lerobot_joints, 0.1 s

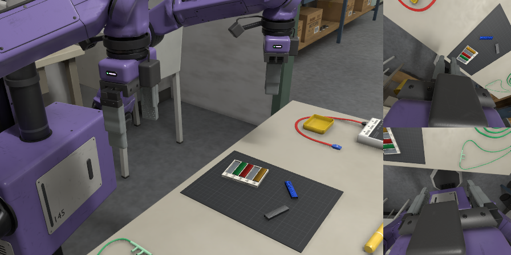R joints 170 14 54 78 34 -136 99, 353 -65 204, 0 0 -100, 0 -100 0, 94. L joints 161 0 -3 57 48 -130 59, 512 264 170, 0 0 -100, 26 -97 0, 16. Torso joints 415. Base. Camera 661 -540 500, -35 81 -48, 92 39 -1
{"right_j1.pos": 169.6, "right_j2.pos": 13.9, "right_j3.pos": 54.1, "right_j4.pos": 77.7, "right_j5.pos": 33.5, "right_j6.pos": -135.7, "right_j7.pos": 99.3, "right_grip.pos": 100, "left_j1.pos": 160.7, "left_j2.pos": 0.2, "left_j3.pos": -3.0, "left_j4.pos": 57.5, "left_j5.pos": 47.6, "left_j6.pos": -129.8, "left_j7.pos": 59.1, "left_grip.pos": 17, "t1.pos": 414.8, "forward.pos": 0.0, "left.pos": 0.0, "turn_left.pos": 0.0}

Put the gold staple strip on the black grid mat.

{"right_j1.pos": 169.6, "right_j2.pos": 14.0, "right_j3.pos": 54.1, "right_j4.pos": 77.7, "right_j5.pos": 33.5, "right_j6.pos": -135.7, "right_j7.pos": 99.3, "right_grip.pos": 100, "left_j1.pos": 161.2, "left_j2.pos": -4.0, "left_j3.pos": -4.3, "left_j4.pos": 61.8, "left_j5.pos": 48.4, "left_j6.pos": -124.1, "left_j7.pos": 67.8, "left_grip.pos": 17, "t1.pos": 414.8, "forward.pos": 0.0, "left.pos": 0.0, "turn_left.pos": 0.0}
